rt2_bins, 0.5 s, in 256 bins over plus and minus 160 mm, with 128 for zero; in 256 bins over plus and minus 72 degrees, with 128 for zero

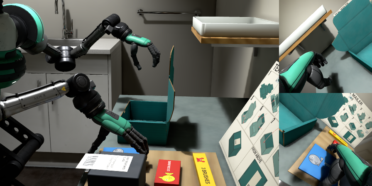R 487 -248 831, 0 0 -100, 100 1 0, 96, tips 15 -27 114, 21 118 117, 4 118 118, -13 118 115, -28 115 94. L 548 250 983, 25 -4 -97, -95 20 -25, 46, tips 15 -16 124, 21 -77 125, 4 -78 125, -13 -78 121, -28 -80 109. Base. Camera 583 -1133 1245, -4 96 -26, 100 5 1

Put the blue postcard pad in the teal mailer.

0 128 128 121 128 128 128 0 128 131 130 128 127 127 128 128 127 128 128 128 128 128 128 128 128 128 128 128 128 131 128 128 128 128 128 128 128 128 128 128 128 128 128 128 128 128 128 128
